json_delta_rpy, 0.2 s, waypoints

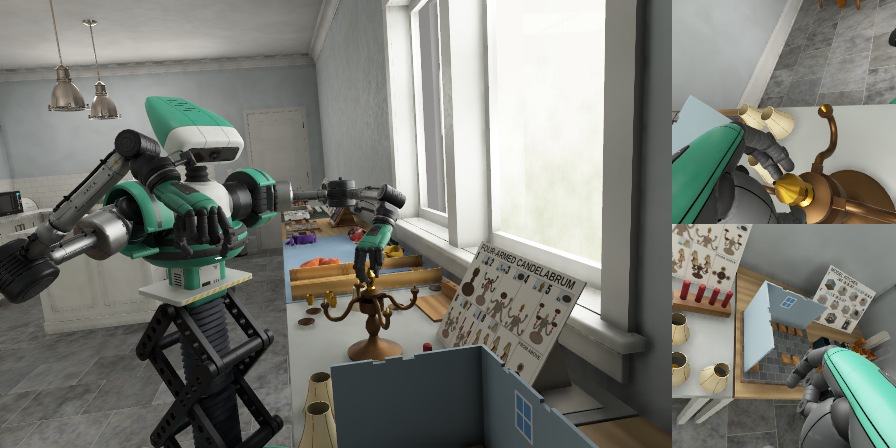R 436 -334 384, -1 0 -100, 98 18 -1, 40, tips 15 9 117, 15 85 118, 6 43 74, -10 40 66, -22 39 59. L 502 135 216, 0 1 -100, 12 99 1, 36, tips 15 -22 124, 23 -72 125, 6 -73 125, -10 -40 66, -22 -39 59. Base. Camera 1044 -833 538, -54 83 -16, 84 54 -8

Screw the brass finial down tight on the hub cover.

{"right": {"position": {"x": 0.1, "y": -0.6, "z": -0.2}, "thumb": {"thumb_x": -0.1, "thumb_y": -0.1, "thumb_z": 0.0}, "index": {"index_x": 0.0, "index_y": -0.5, "index_z": 0.0}, "middle": {"middle_x": 0.0, "middle_y": 0.5, "middle_z": -0.3}, "ring": {"ring_x": 0.0, "ring_y": 0.2, "ring_z": -0.1}, "little": {"little_x": 0.3, "little_y": 0.0, "little_z": -0.4}}, "left": {"position": {"x": -1.0, "y": -0.5, "z": 0.3}, "rotation": {"roll": -0.6, "pitch": -0.1, "yaw": 25.2}, "grip": 0.38, "thumb": {"thumb_x": 0.1, "thumb_y": 0.3, "thumb_z": 0.0}, "index": {"index_x": 0.1, "index_y": -0.3, "index_z": 0.0}, "middle": {"middle_x": 0.0, "middle_y": 0.8, "middle_z": -0.1}, "ring": {"ring_x": 0.0, "ring_y": 0.1, "ring_z": -0.2}, "little": {"little_x": 0.3, "little_y": 0.0, "little_z": -0.4}}, "base": {"forward": 0.0, "left": -0.1, "turn_left": 0.0}}
